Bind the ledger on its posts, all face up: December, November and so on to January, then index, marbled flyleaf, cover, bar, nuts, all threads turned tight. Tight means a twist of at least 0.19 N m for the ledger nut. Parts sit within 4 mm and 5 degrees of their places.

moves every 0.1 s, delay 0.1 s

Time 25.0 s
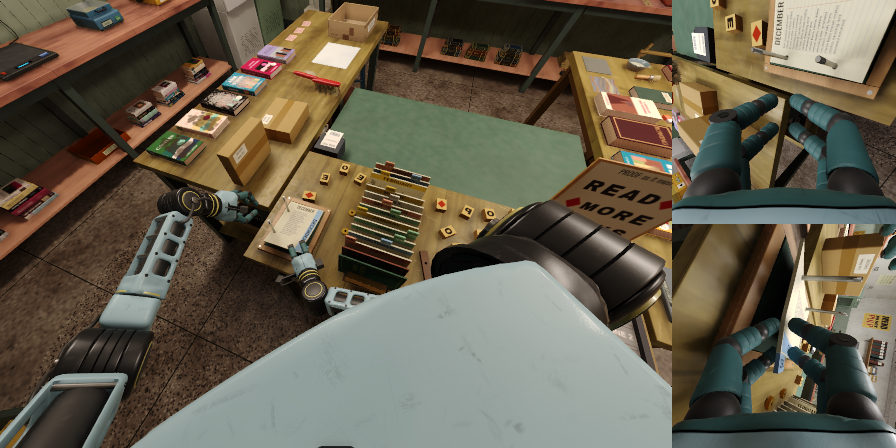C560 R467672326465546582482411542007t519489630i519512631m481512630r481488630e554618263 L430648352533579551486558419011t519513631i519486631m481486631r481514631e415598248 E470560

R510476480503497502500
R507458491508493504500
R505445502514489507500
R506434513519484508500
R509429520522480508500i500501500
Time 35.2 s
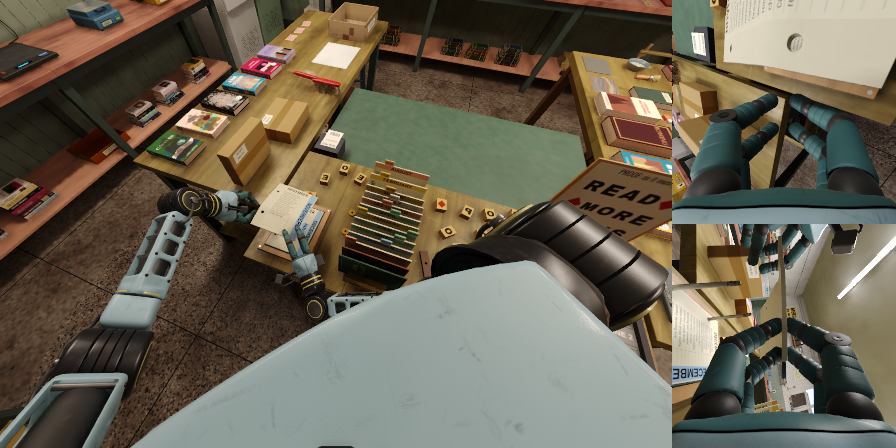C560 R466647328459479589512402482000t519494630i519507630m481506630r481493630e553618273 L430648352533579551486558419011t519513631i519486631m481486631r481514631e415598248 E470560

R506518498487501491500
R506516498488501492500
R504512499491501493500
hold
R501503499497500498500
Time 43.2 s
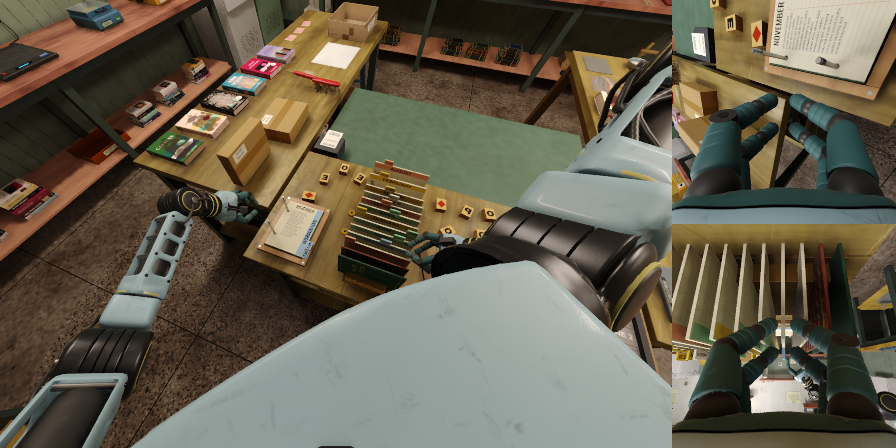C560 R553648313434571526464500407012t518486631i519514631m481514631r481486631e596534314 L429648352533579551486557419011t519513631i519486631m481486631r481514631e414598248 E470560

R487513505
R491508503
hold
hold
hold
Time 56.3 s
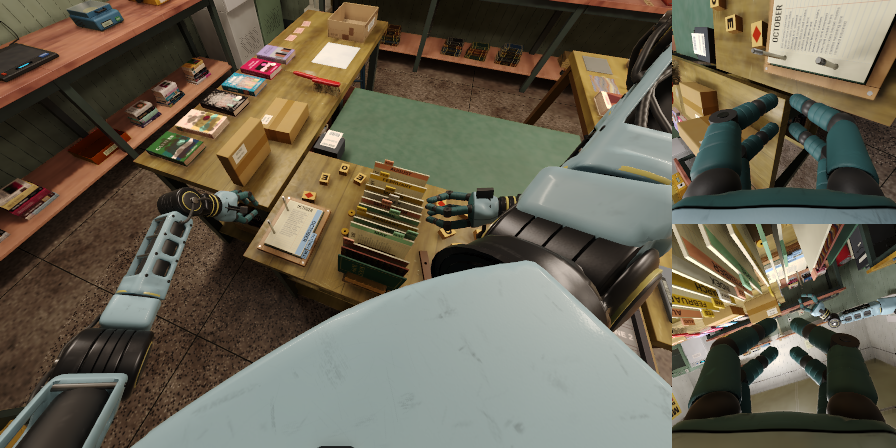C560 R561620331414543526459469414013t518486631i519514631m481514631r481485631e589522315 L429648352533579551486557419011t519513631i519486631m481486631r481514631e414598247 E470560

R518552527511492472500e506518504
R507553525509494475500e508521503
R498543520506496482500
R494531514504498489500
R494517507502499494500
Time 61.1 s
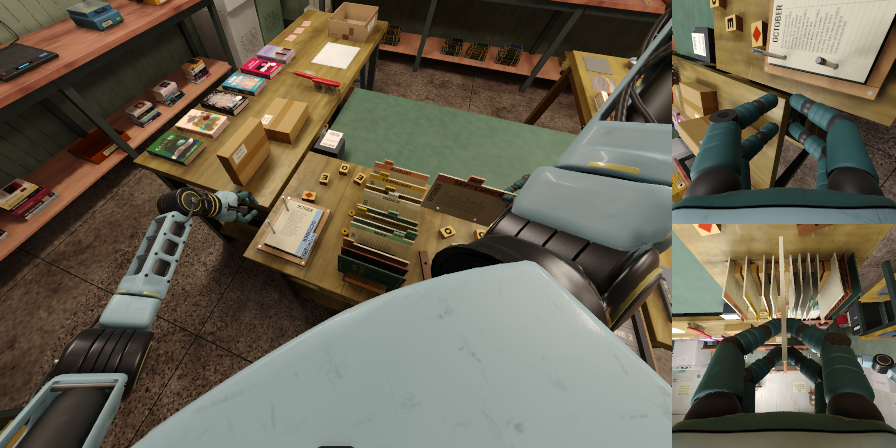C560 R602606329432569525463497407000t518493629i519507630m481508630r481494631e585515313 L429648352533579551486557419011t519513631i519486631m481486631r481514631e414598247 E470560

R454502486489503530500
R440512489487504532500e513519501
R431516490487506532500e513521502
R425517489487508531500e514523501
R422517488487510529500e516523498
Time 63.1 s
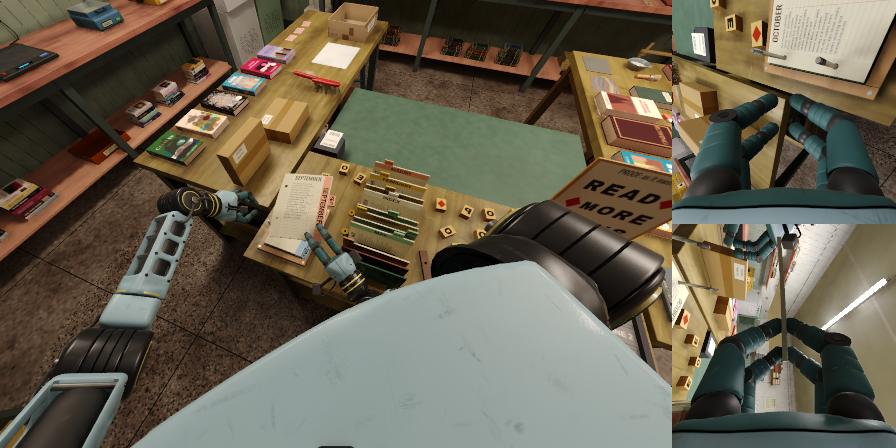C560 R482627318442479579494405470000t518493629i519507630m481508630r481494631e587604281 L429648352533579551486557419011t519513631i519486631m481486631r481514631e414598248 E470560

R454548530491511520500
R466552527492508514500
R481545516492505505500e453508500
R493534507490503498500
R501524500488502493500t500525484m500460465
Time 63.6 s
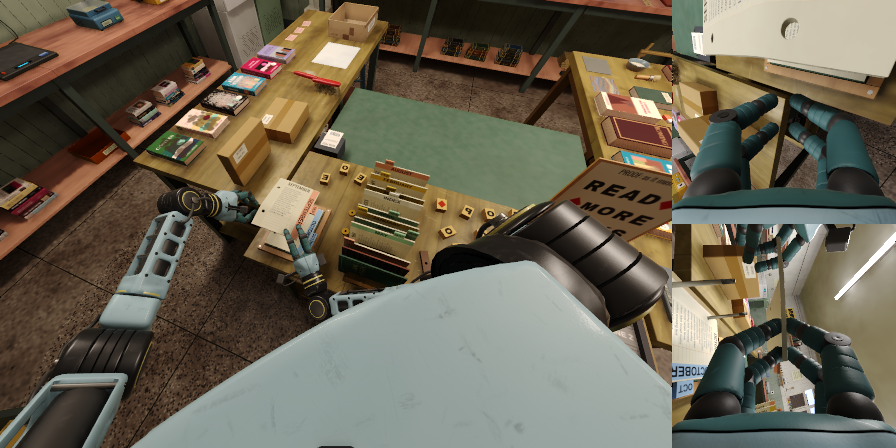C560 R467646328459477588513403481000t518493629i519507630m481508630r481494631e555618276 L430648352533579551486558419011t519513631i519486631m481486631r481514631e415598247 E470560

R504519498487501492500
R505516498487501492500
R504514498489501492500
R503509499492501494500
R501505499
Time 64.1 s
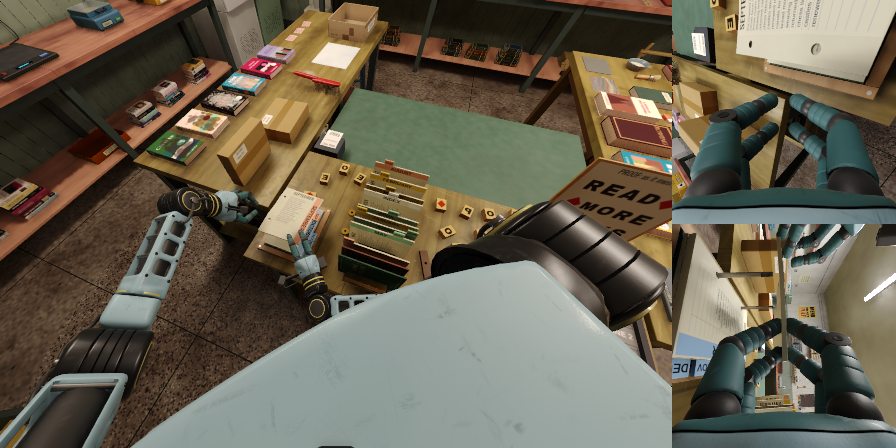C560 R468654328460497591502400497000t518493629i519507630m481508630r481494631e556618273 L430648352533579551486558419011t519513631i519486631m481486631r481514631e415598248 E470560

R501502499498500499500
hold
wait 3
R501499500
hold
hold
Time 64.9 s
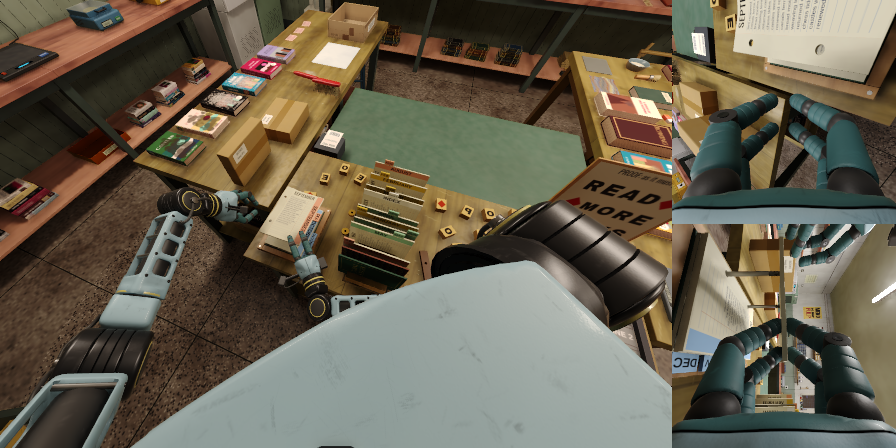C560 R468655328460500591500400500000t518493629i519507630m481508630r481494631e557618272 L430648352533579551486558419011t519513631i519486631m481486631r481514631e415598248 E470560

hold
R499500501
R497501503
R495501503499500499500
R496501502t500524485r500539465
R497501499
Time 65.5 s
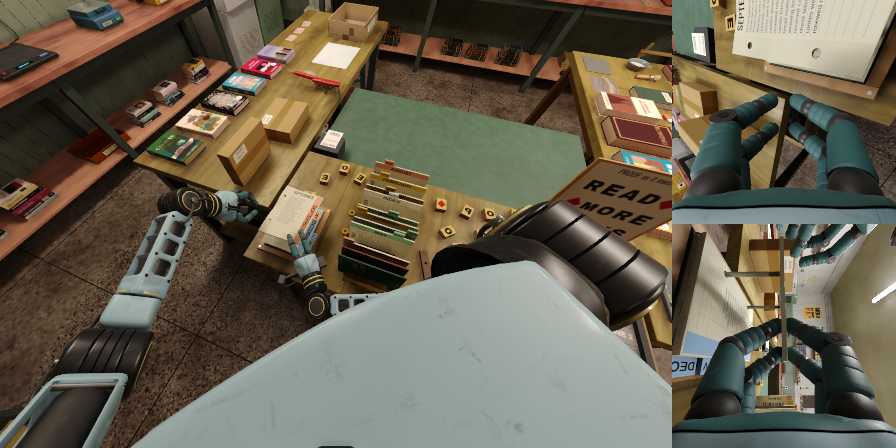C560 R467656329460500591500400500000t518493629i519507630m481508630r481494631e556618273 L430648352533579551486558419011t519513631i519486631m481486631r481514631e415598248 E470560

R498501498499500500500
R499501498
R500502499499500500500
R501504499497500499500
R501506499496500498500
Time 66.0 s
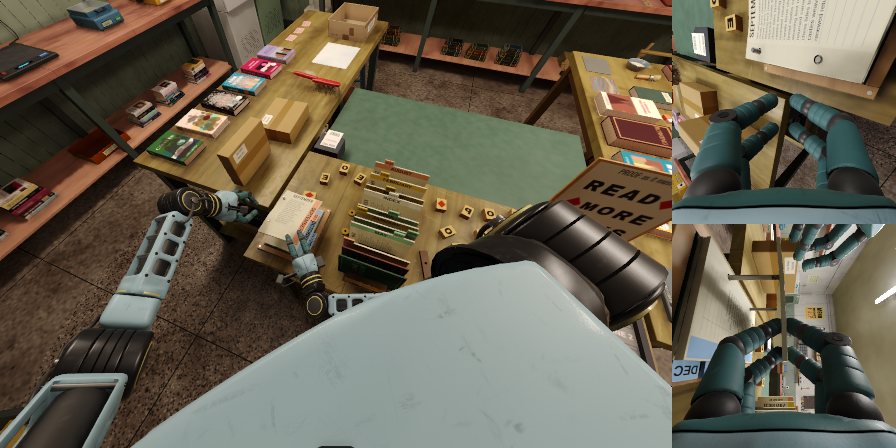C560 R466656329460502591499400502000t518493630i519507630m481508630r481494631e555618273 L430648352533579551486558419011t519513631i519486631m481486631r481514631e415598248 E470560

R501505499
hold
R500501499
hold
hold
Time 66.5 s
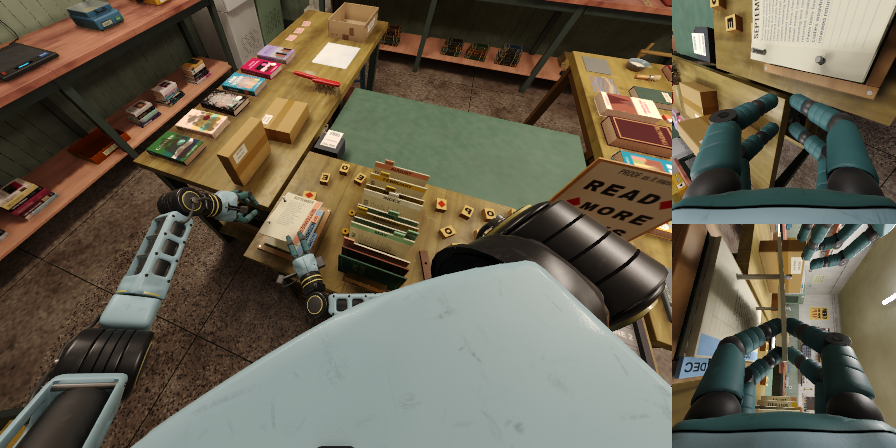C560 R466658329460506591497400505000t518493630i519507630m481508630r481494631e555618272 L430648352533579551486558419011t519513631i519486631m481486631r481514631e415598248 E470560

hold
R501501499499500500500t500513493i500477486m500476485r500523485
R501502499497500499500t501500500i500499500m500500501r500501500
R501505500494500498500t500498500i500502500m500502500r500498500
R501507500492500496500t500496500i500504500m500504500r500496500
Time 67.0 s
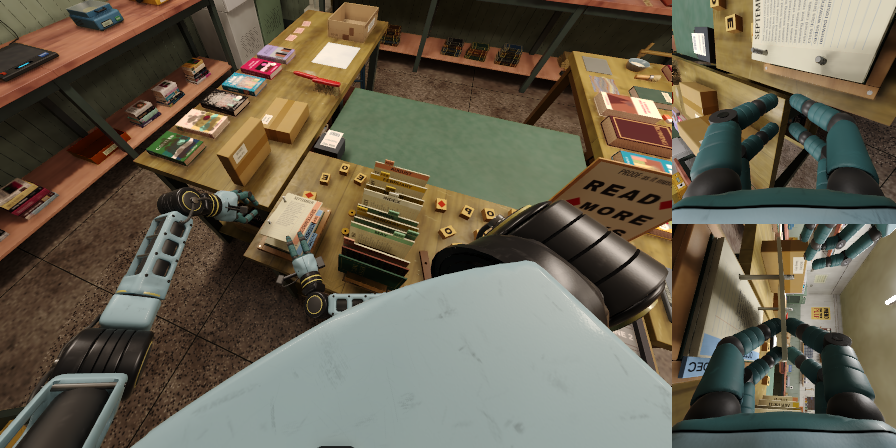C560 R466659329460508591497400507000t519492630i519508631m481509631r481492631e555618272 L430648352533579551486558419011t519513631i519486631m481486631r481514631e415598248 E470560

R501510500488500495500i500503499m500503499
R500512499485500493500e503499496
R500515499482500492500t499500500
R500516499480500491500t500501500
R501516496481500492500
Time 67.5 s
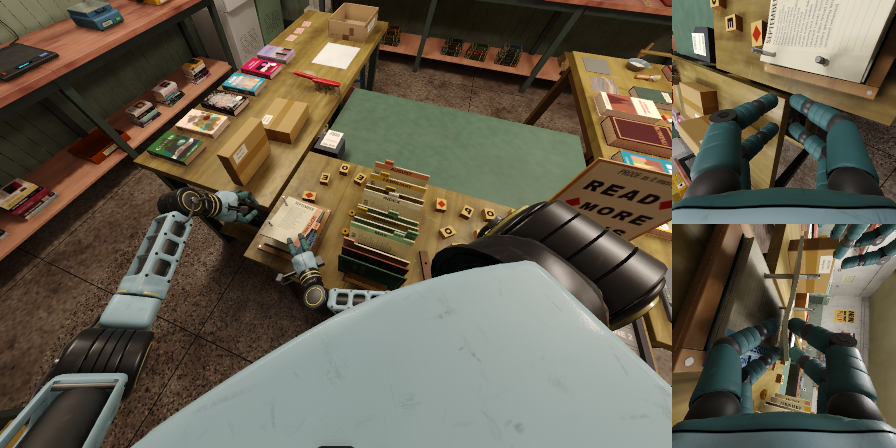C560 R466665329462529588488404526007t518488630i519512630m481512630r481489631e556618270 L430649352533579551486558419011t519513631i519486631m481486631r481514631e415598248 E470560

R503513491484500494500
R507508483490500496500
R510500478
R511486479501498500500
R510470486505495501500
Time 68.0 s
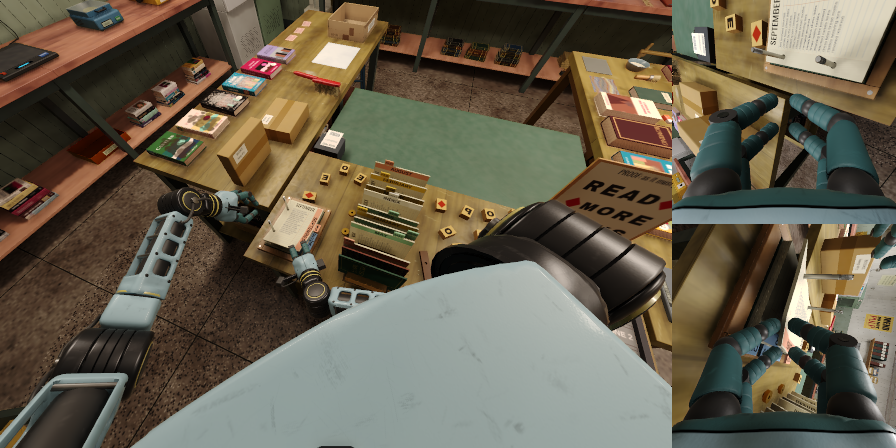C560 R468669324465547581481412543006t519489630i519512630m481513630r481489631e558618266 L430649352533579551486558419011t519513631i519486631m481486631r481514631e415598248 E470560

R510452500512491503500t500499500i500502500m500501500r500498499
R510440512517486504500t500498501i500502501r500497500
R514432524522482505500t500497501i500502501
R518430530524478505500m500501501e553475544
R525433535526476503500e557464552
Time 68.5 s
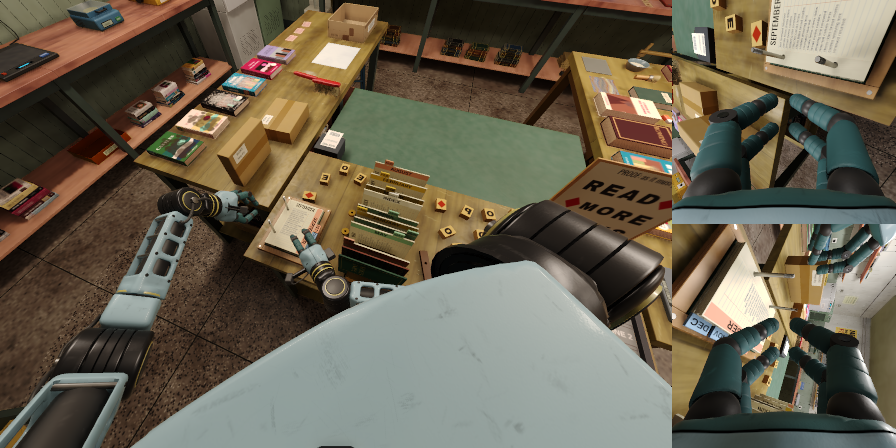C560 R473647327449529581480405522010t519487631i519514631m481513630r481486631e572614269 L430649352533579551486558419011t519513631i519486631m481486631r481514631e415598248 E470560

R532439538526475501500
R540450542525474498500t500499500
R548459545524474495500
R556470546522474491500
R563476545521475488500
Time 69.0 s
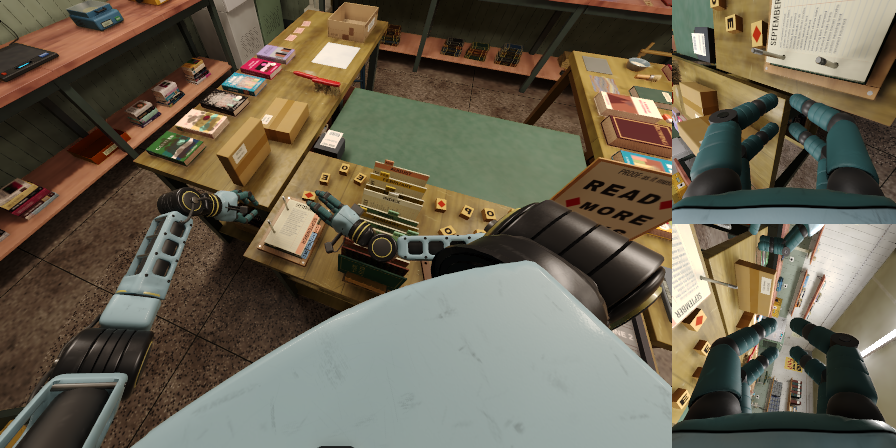C560 R487625343422505563478404480012t519486631i519514631m481514631r481486631e595593291 L430648352533579551486558419011t519513631i519486631m481486631r481514631e414598248 E470560

R569481541520477486500
R573484536519478485500
R577487531517480484500
R579488527516481483500
R580490522515483483500
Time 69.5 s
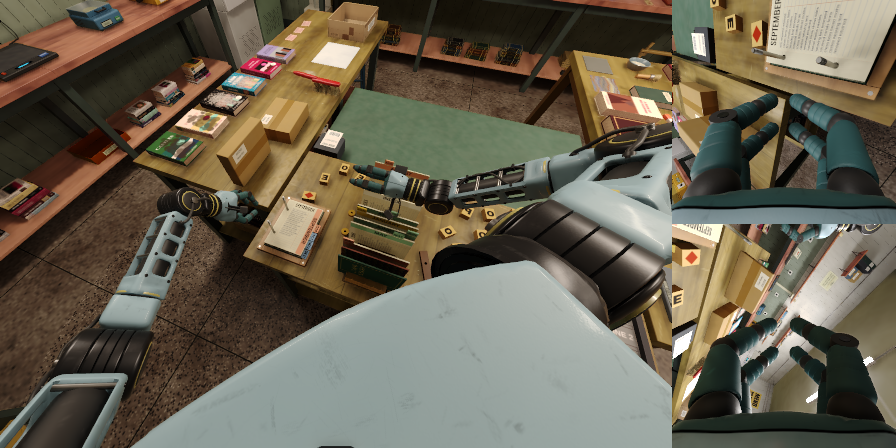C560 R516618358407509536471419448012t519486631i519514631m481514631r481486631e604556306 L429648352533579551486557419011t519513631i519486631m481486631r481514631e414598247 E470560

R581491519515484483500
R581494516514485482500
R582495515514486482500
R582498514515487480500
R581502514516487479500
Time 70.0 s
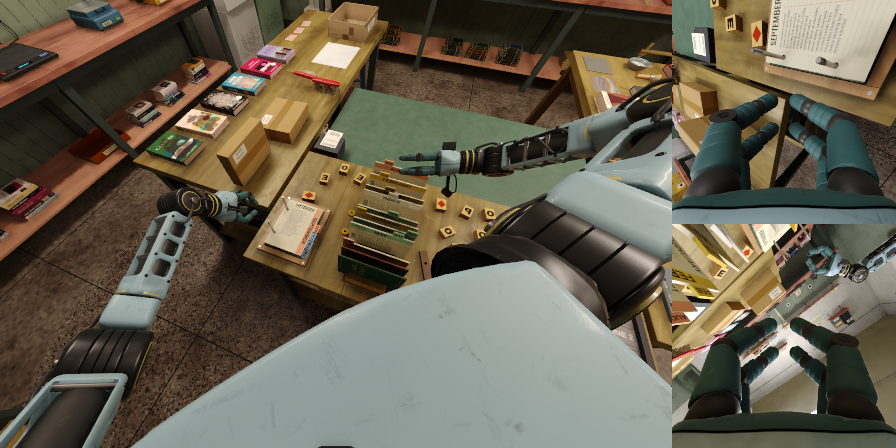C560 R550616366406528519468440427012t519486631i519514631m481514631r481486631e602540308 L429648352533579551486557419011t519513631i519486631m481486631r481514631e414598247 E470560

R578509515517488477500
R573517517518489475500
R560531518518492473500
R545544518519495472500
R525554518518498474500
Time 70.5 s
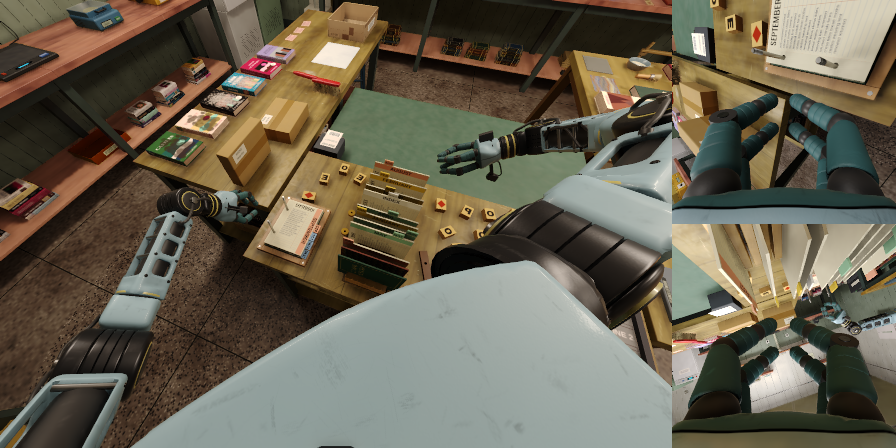C560 R579624374417554514466472410012t519486631i519514631m481514631r481486631e602546308 L429648352533579551486557419011t519513631i519486631m481486631r481514631e414598247 E470560

R511556518517499477500
R499547515512500483500
R494534511508501489500
R493519506504501494500
R496509502
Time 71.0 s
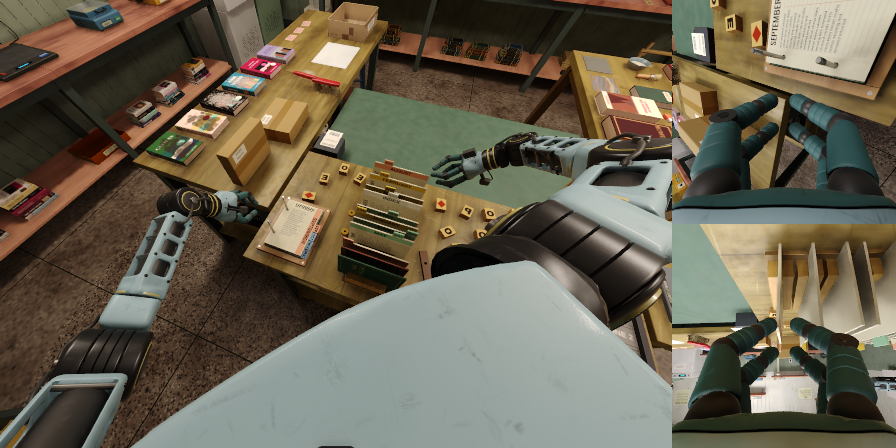C560 R583644381433570524464498407012t519485631i519514631m481514631r481486631e603561305 L429648352533579551486557419011t519513631i519486631m481486631r481514631e414598247 E470560

hold
hold
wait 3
R499498497
R498498496
hold
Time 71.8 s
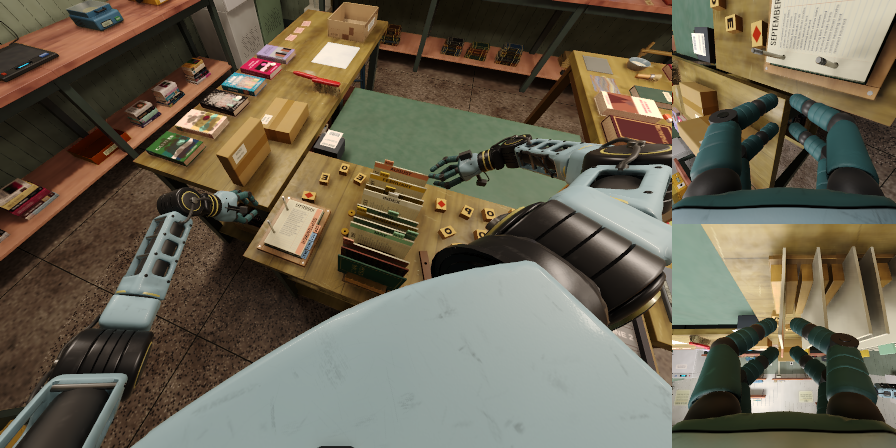C560 R582645381434571525464500407012t519485631i519514631m481514631r481486631e603563305 L429648352533579551486557419011t519513631i519486631m481486631r481514631e414598247 E470560

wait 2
R500498498
hold
R499499498
R495503500
R491508503499500501500
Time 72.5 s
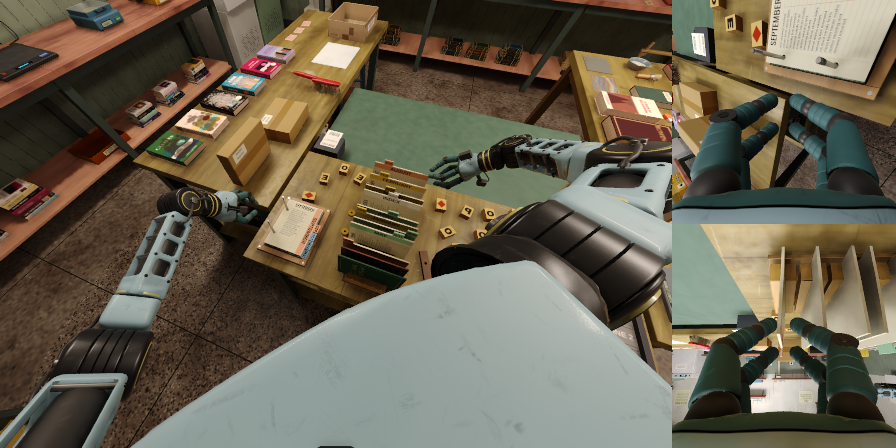C560 R582645381434571525464500407012t519485631i519514631m481514631r481486631e603562305 L429648352533579551486557419011t519513631i519486631m481486631r481514631e414598247 E470560

R486513507498500501500
R482516509497500501500
R482516509497500501500
R484514507
R490508504
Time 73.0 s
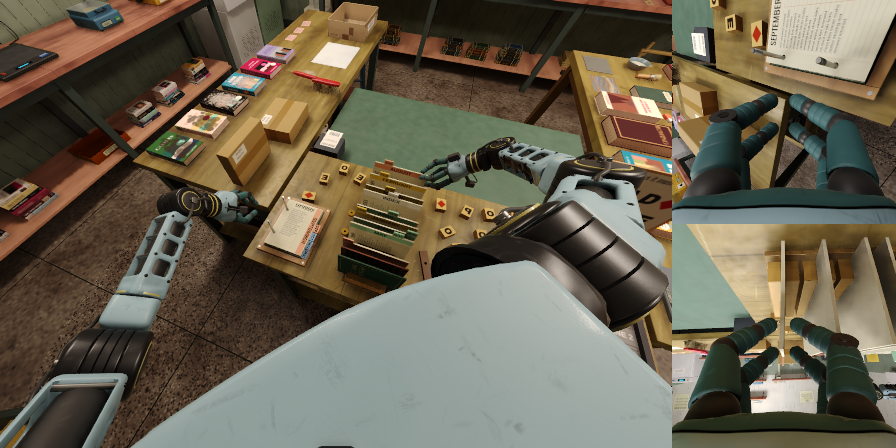C560 R576651385433571523464496407012t519485631i519514631m481514631r481486631e599572307 L429648352533579551486557419011t519513631i519486631m481486631r481514631e414598247 E470560

R494503501499500500500
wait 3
R500499498
hold
hold
Rt500504500i500495500m500494500r500505500
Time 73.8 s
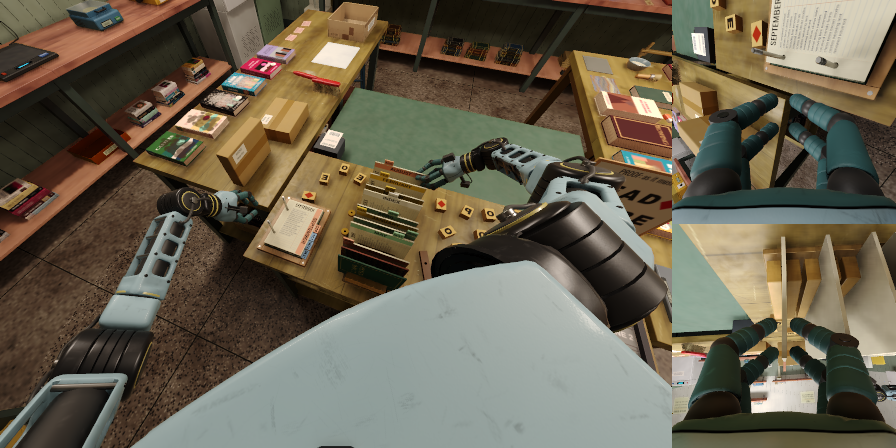C560 R575653386433571522464495407012t519485631i519514631m481514631r481486631e596576308 L429648352533579551486557419011t519513631i519486631m481486631r481514631e414598247 E470560

hold
Rt500504500i500495500m500494500
Rt500504500i500495500m500494500r500505500
Rt500504500i500495500m500497499r500502500
Rt500501500i500499500
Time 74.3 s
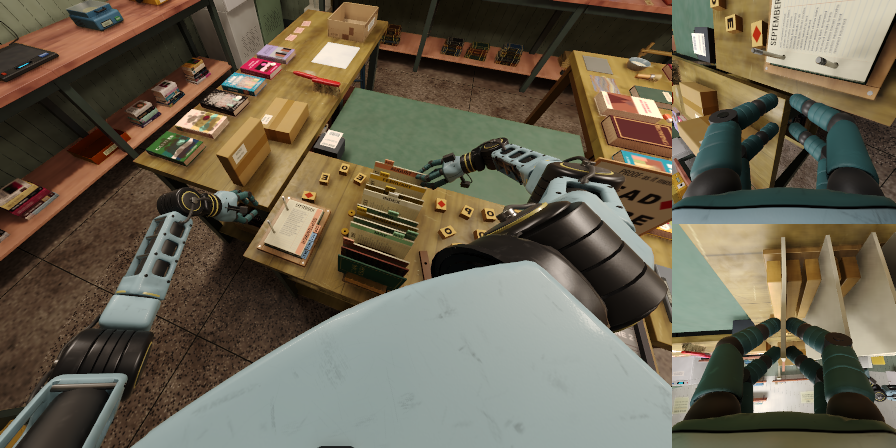C560 R575653386433571522464495407002t519490631i519509631m481508632r481490631e596576308 L429648352533579551486557419011t519513631i519486631m481486631r481514631e414598247 E470560

Rt500511494i500482490m500481489r500518490
Rt500521487i500467476m500466476r500534477
Rt500528480i500459464m500458464r500541465
Rt500527482i500460466m500459465r500540466
R499494498
R498485499t500526483m500460466
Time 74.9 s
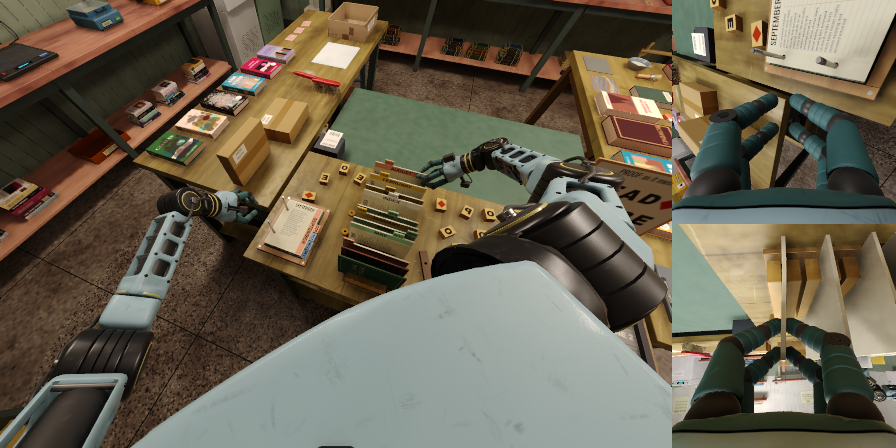C560 R575653386433571522464495407000t519493629i519507630m481506630r481492630e596576308 L429648352533579551486557419011t519513631i519486631m481486631r481514631e414598247 E470560

R496470500501501500500
R493454501
R486442501501501504500
R476436502502502510500
R466438504503503518500
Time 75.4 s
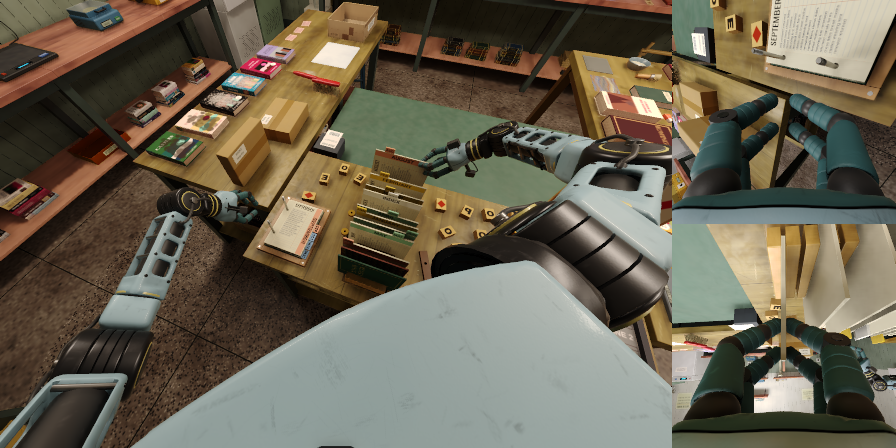C560 R572638387432569523463495407000t519493629i519507630m481506630r481492630e601564307 L429648352533579551486557419011t519513631i519486631m481486631r481514631e414598247 E470560

R458445506505505525500
R454452507506506530500
R452457506507507532500
R450461502506508533500
R447467495504510533500
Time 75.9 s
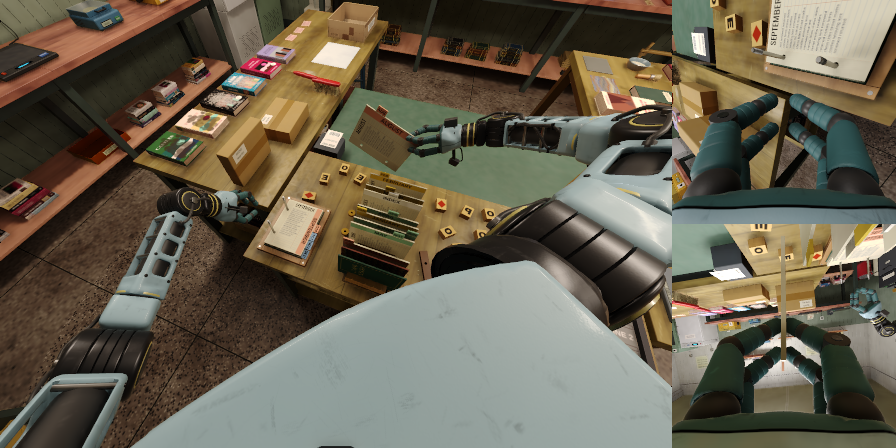C560 R554616390414539533459487410000t519493629i519507630m481506630r481492630e603552307 L429648352533579551486557419011t519513631i519486631m481486631r481514631e414598247 E470560

R443474487500512533500
R440482478496513532500
R438490469492514530500
R437497461489515529500
R437503454486515527500
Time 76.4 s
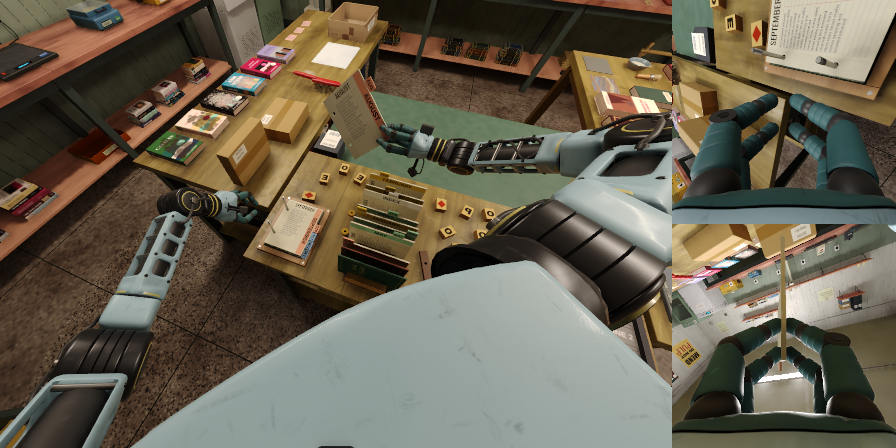C560 R529607384413501549454464418000t519493629i519507630m481506630r481492630e603554307 L429648352533579551486557419011t519513631i519486631m481486631r481514631e414598247 E470560

R438508449484515526500
R439511446483514524500
R440514444481513523500
R440516444481512522500
R441518443480512522500
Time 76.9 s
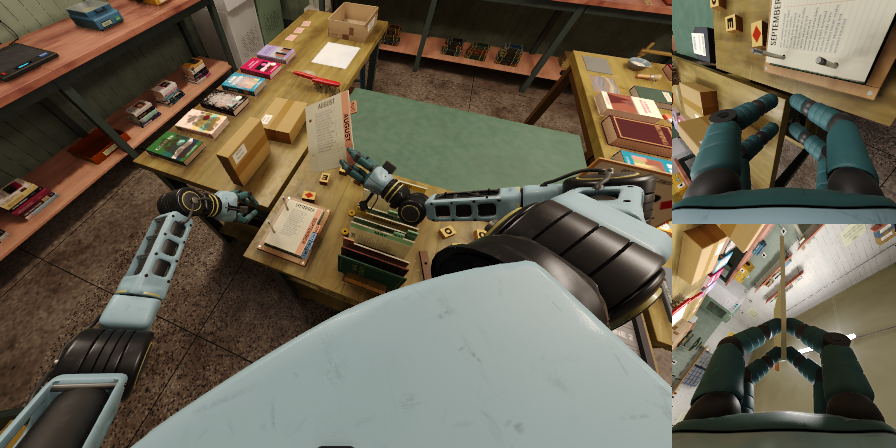C560 R504611364428486568458431441000t519493629i519507630m481506630r481492630e602573301 L429648352533579551486557419011t519513631i519486631m481486631r481514631e414598247 E470560

R441519443481512522500
R441521443481512523500e447572455
R442524444482511524500
R444528446483510526500
R451536451486508527500
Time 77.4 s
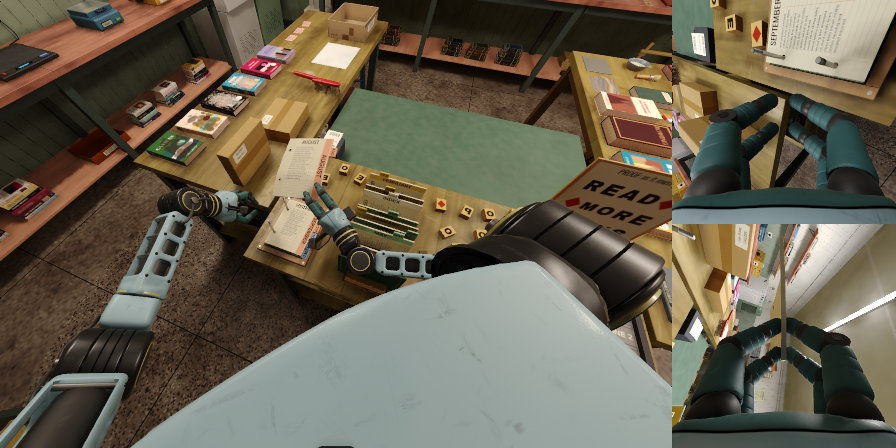C560 R481621342446486583478407470000t519493629i519507630m481506630r481492630e585605283 L430649352533579551486557419011t519513631i519486631m481486631r481514631e414598248 E470560

R462547459491506529500
R472556470496503527500
R480560483499501521500
R487553492498500512500e456507503
R495540497494500502500
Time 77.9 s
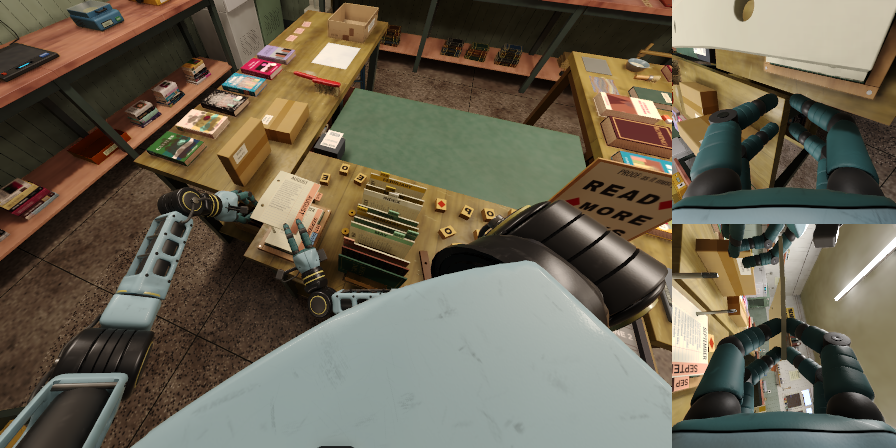C560 R467641329460476588512403479000t519493629i519507630m481506630r481492630e559617273 L430649352533579551486558419011t519513631i519486631m481486631r481514631e415598248 E470560

R501528498490500495500
R505521498488501491500t500525484i500460465r500540466
R506517498487501491500
R505514498488501492500
R504511498491501493500
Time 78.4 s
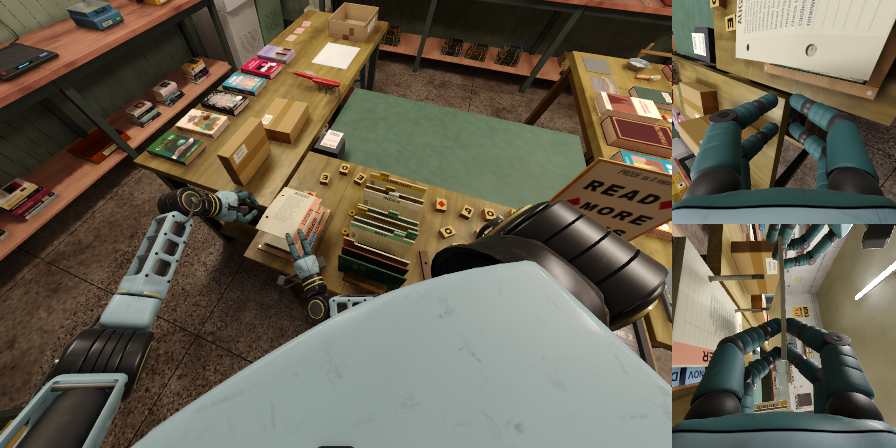C560 R467653328460491591505400493000t519493629i519507630m481506630r481492630e554618272 L430648352533579551486558419011t519513631i519486631m481486631r481514631e415598248 E470560

R502507499
R501503499497500498500
hold
R501500499
hold
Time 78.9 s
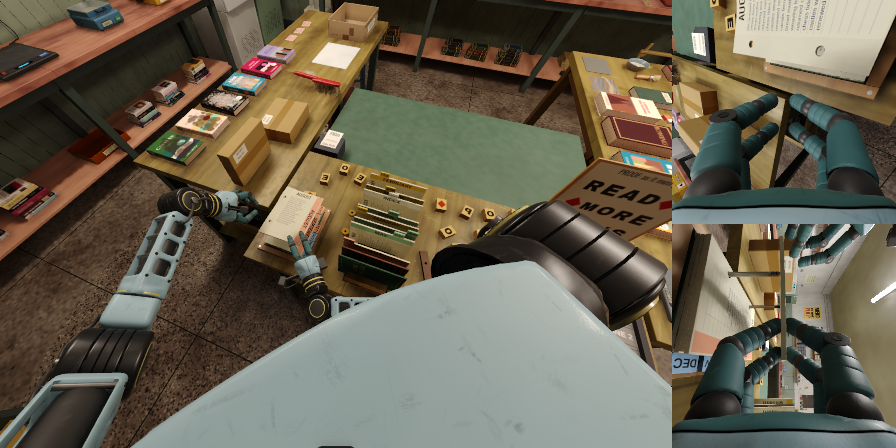C560 R468655328460500591500400500000t519493629i519507630m481506630r481492630e556618270 L430648352533579551486558419011t519513631i519486631m481486631r481514631e415598248 E470560

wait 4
R501500500
R502500501
hold
hold
hold
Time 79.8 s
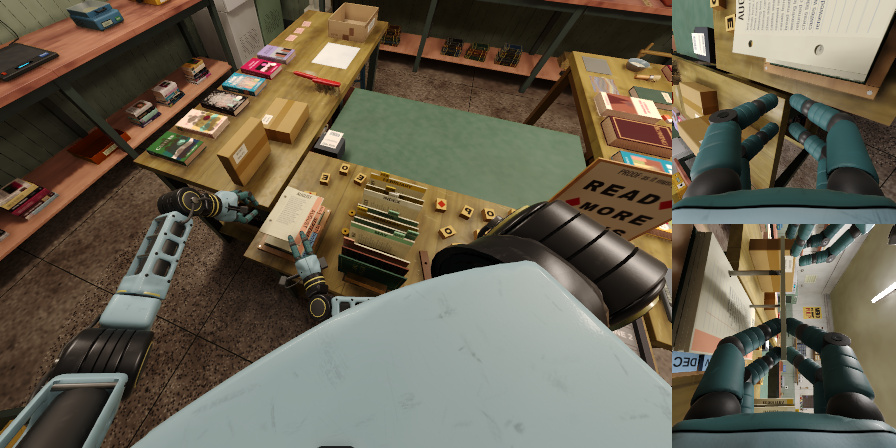C560 R468656328460500591500400500000t519493629i519507630m481506630r481492630e557618270 L430648352533579551486558419011t519513631i519486631m481486631r481514631e415598248 E470560

hold
R498500500
R496501502500501499500
R495501502
R495501502499501499500
R497501499
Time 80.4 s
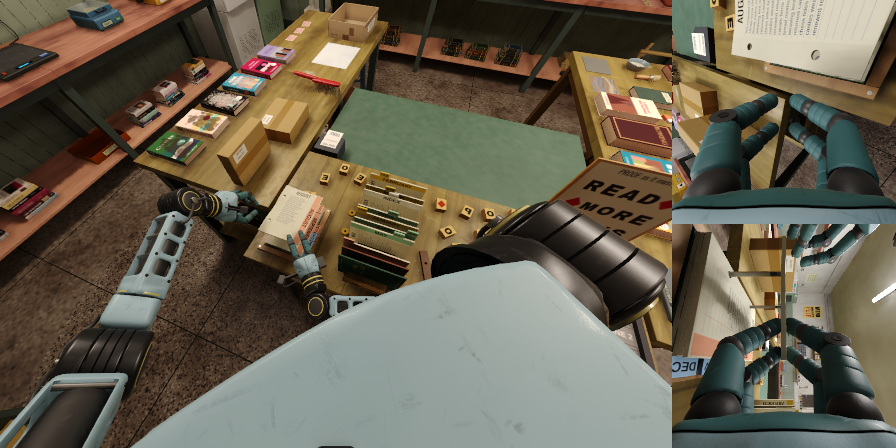C560 R467656329460500592499400500000t519493629i519507630m481506630r481492630e555618270 L430648352533579551486558419011t519513631i519486631m481486631r481514631e415598248 E470560

R498501498
R499501497499500500500
R500502498
R501504499497500499500
R501506500496500498500
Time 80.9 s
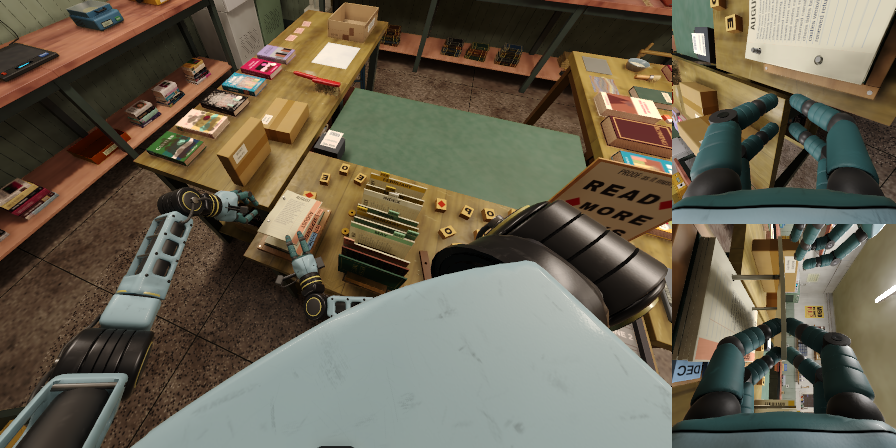C560 R466657329461502592499400502000t519493629i519507630m481506630r481492630e554618270 L430648352533579551486558419011t519513631i519486631m481486631r481514631e415598248 E470560

R501505500i500460464m500461467r500540465
hold
hold
hold
R500501499499500500500t500519489i500467475m500468477r500533476
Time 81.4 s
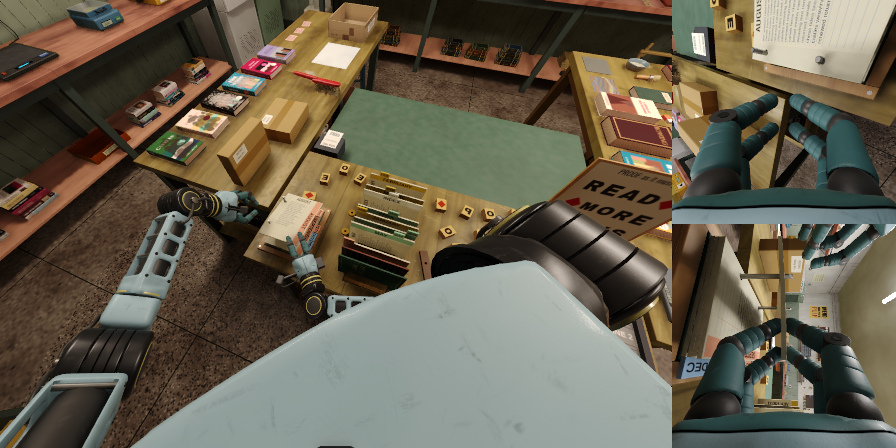C560 R466659329461506592497400505000t519493629i519506630m481506630r481492630e554618269 L430648352533579551486558419011t519513631i519486631m481486631r481514631e415598248 E470560

R500502499498500499500t500507497i500487494m500488494r500513494
R500504499495500498500t500499500i500501500m500501500r500499500
R501505499492500497500t500497500i500503500m500503500r500497500
R501508500489500495500t500497500i500504500m500503500r500496500
R501510500486500494500
